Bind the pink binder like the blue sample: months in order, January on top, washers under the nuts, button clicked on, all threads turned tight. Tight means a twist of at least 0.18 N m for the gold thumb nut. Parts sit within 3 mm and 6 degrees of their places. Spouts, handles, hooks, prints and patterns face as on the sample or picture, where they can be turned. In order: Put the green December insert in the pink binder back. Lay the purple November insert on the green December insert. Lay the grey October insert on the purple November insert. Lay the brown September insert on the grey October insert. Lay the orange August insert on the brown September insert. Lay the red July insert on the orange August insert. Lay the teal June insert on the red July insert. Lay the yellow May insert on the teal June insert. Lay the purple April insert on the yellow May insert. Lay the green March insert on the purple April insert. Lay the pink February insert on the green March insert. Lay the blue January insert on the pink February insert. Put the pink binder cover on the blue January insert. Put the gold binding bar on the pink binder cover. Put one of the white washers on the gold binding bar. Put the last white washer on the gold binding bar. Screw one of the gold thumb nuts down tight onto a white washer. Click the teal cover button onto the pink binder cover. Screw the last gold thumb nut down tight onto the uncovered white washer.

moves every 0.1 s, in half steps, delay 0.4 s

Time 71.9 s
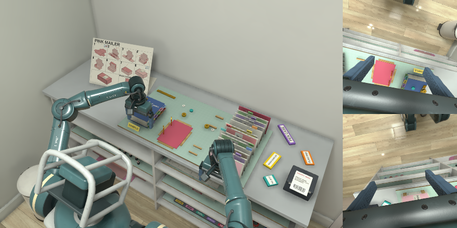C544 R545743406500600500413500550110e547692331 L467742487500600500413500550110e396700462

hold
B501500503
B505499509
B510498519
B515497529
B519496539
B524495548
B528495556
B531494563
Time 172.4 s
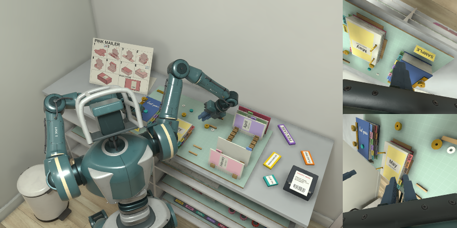C544 R545770526442580514582557512016e510691521 L462775527532591527410520539000e379709479

R573482505505468478500
R574484504505470478500e529504493
R573486505505470478500e528502491
R570490504505470478500e528504491
R573494505505470478500
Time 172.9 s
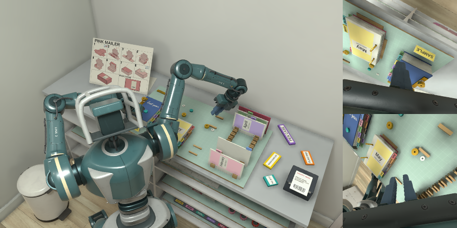C544 R562764528457590504584539538016e514692520 L462775527532591527410520539000e379709479

R573498505506470477500
R570500504506468477500
R570506504505468478500e527508494
R571510506505470478500e527518501
R569514507506472480500e524528511
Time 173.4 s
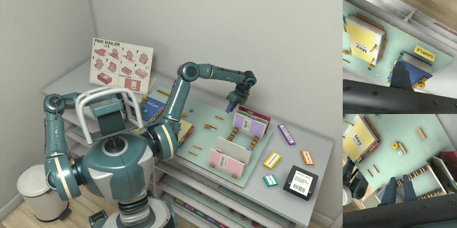C544 R582761529475597499576520562016e522693519 L462775527532591527410520539000e379709479

R563514509506474480500e520524508
R548512507503480483500e516512499
R530508502502486489500e511504498
R513502501
hold
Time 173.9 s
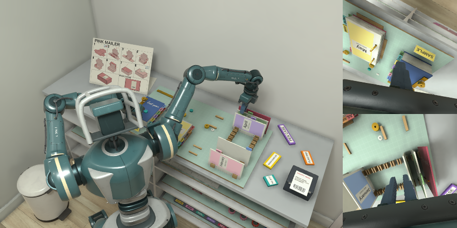C544 R600764531495600499558504581016e529698519 L462775527532591527410520539000e379709479

hold
hold
R505510497
R510520493
R515534490
R518544488
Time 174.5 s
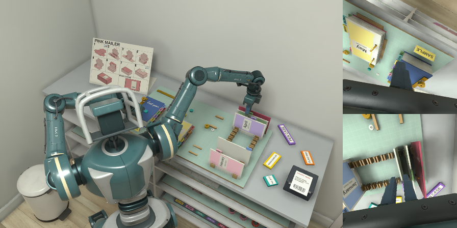C544 R604765532500600500553500585016e530699519 L462775527532591527410520539000e379709479

R517550489
R514548493e519516497
R508534494
R503520498
R500508500
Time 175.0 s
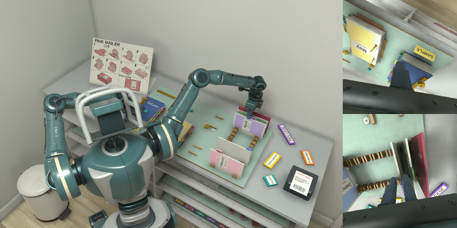C544 R607774529499600500553500585016e534703520 L462775527532591527410520539000e379709479

hold
hold
R500500500500500500484
hold
hold
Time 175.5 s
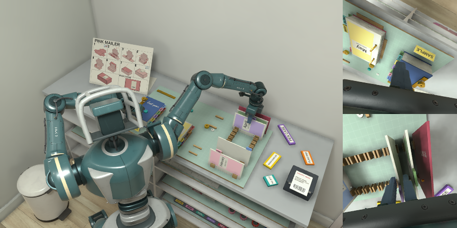C544 R608779529499600500553500585016e536705519 L462775527532591527410520539000e379709479

hold
hold
hold
R500484500
R498466501
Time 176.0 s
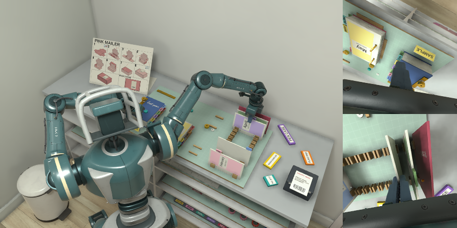C544 R608779529499600500553500585003e536705519 L462775527532591527410520539000e379709479

R495436503
R492412506e482470488
R492396506e483464482
R492390506e488476489
R493396504e491488497
R492408506e497490492
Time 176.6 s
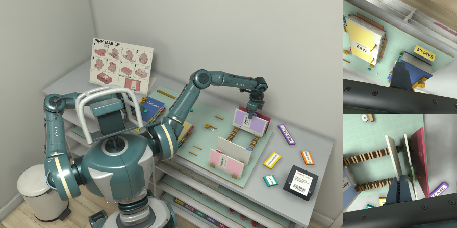C544 R607767529500600500553500585003e534701518 L462775527532591527410520539000e379709479

R484430505499502503500
R475454502498508508500
R456470503497516517500
R439476502495522522500
R428478500495524525500e478486503
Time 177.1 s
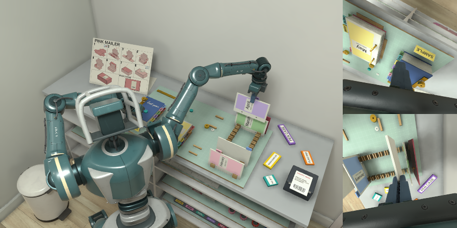C544 R605742530499600500554501584003e532696516 L462775527532591527410520539000e379709479

R423482500494526528500e476480497
R425492499495526529500e476482497
R425500499494526528500e473488503
R426508496494526528500e471492510
R426512496493528529500e472494511
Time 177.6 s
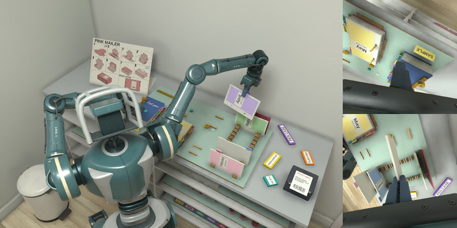C544 R589736530480598498567516572003e527693516 L462775527532591527410520539000e379709479

R430520496494528528500e474492508
R433524496494526528500e477490501
R435528495494526528500e481486493
R437530496494526528500e488478482
R439534495494526528500e493476478
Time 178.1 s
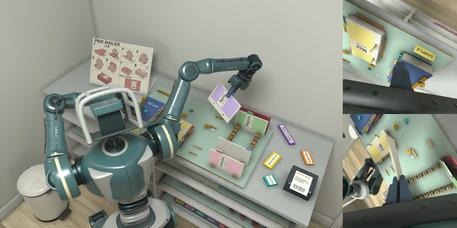C544 R570738529456590501576537553003e519690517 L462775527532591527410520539000e379709479

R441536494494526528500e492486488
R441538494494528528500e496494493
R443540494494528528500e503490486
R443542494494526528500e507492486
R446544495494526528500e508500497
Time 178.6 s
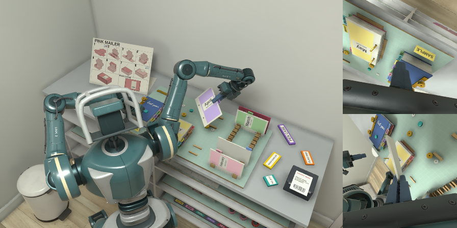C544 R554746528437577509575557534003e516686514 L462775527532591527410520539000e379709479

R445546496494526528500e509508506
R446548495493526526500e513512508
R446548495493526526500
R446546495494528528500
R446544495494528528500
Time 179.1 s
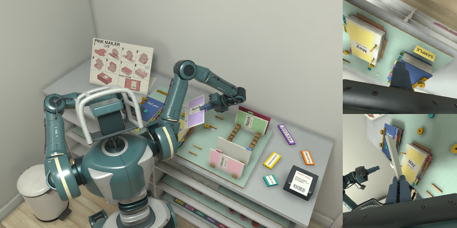C544 R538758526422558524562578511003e517685513 L462775527532591527410520539000e379709479

R449544495494526528500
R452540496495524525500
R456538498494524523500
R466528499495518518500
R479518497498512511500
